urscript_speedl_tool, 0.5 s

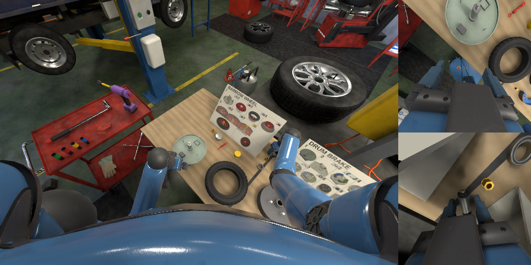R 488 870 389, 0 100 0, -99 0 -11, 45. L -113 672 238, 10 96 24, 97 -5 -22, 94. Base. Camera 892, 0 85 53, 100 0 0

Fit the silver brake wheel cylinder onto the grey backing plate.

speedl(in_tool([0.000, 0.000, -0.001, 0.00, 0.00, 0.00]), a=5) # right
rq_move(255) # right
speedl(in_tool([0.000, 0.000, 0.000, 0.00, 0.00, 0.00]), a=5) # left
rq_move(0) # left
set_base([0.000, 0.000, 0.000])
